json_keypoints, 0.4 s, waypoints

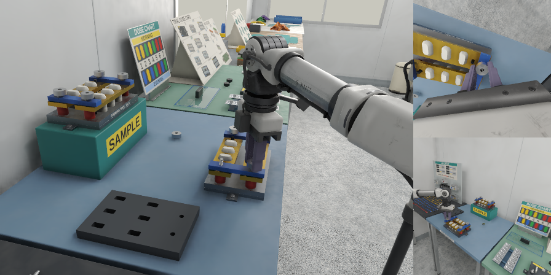R 585 64 82, 0 0 -100, -44 90 0, 25. Base. Camera 596 683 429, 13 -89 -44, -99 -16 4
{"arm": {"points": [584.8, 63.4, 201.7, 594.9, 43.3, 81.7, 575.0, 83.9, 81.7]}, "base": [0.0, 0.0, 0.000]}

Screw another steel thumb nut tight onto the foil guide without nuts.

{"arm": {"points": [584.9, 63.4, 201.4, 573.1, 38.8, 81.4, 596.7, 88.7, 81.5]}, "base": [0.0, -0.1, 0.000]}
